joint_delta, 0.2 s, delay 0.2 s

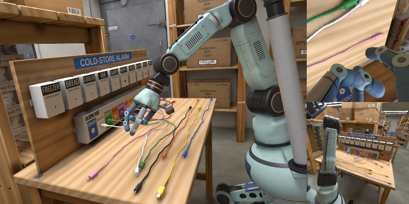R joints -39 2 113 -1 20 -14, 415 348 107, 38 44 -81, 52 62 58, 33, tips 0 28 102, 20 11 147, -20 11 147. Torso joints 81. Base. Camera 103 909 371, 37 -89 -26, -93 -36 -8

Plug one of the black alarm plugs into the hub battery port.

R436553462642521279499t500500500i500500500m500500500 B500500500
